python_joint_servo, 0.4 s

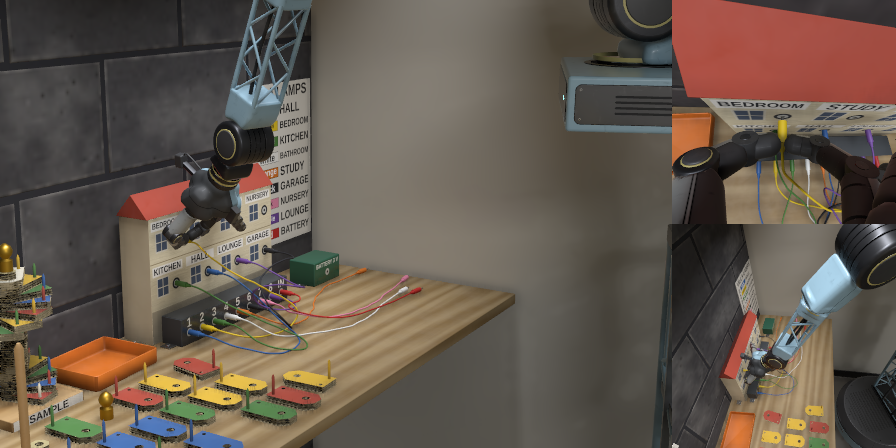R joints -11 67 -17 96 42 -17 78, 867 -124 201, 53 -38 -76, -44 -89 14, 3, tips 0 -16 159, 30 127 155, 0 10 161, -30 124 158. Torso joints 827. Base. Camera 234 1791 709, 17 -96 -23, -98 -17 0
arm.servo_j([-0.197, 1.174, -0.299, 1.672, 0.738, -0.293, 1.365])
arm.gripper.move(0.003)
arm.move_thumb(0.000, -0.016, 0.159)
arm.move_index(0.030, 0.127, 0.155)
arm.move_middle(0.000, 0.010, 0.161)
arm.move_ring(-0.030, 0.124, 0.158)
torso.move(0.827)
base.move(0.000, 0.000, 0.000)

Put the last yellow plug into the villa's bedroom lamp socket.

arm.servo_j([-0.192, 1.186, -0.313, 1.638, 0.745, -0.270, 1.355])
arm.gripper.move(0.000)
arm.move_thumb(0.000, 0.002, 0.147)
arm.move_index(0.030, 0.126, 0.155)
arm.move_middle(0.000, -0.017, 0.141)
arm.move_ring(-0.030, 0.126, 0.156)
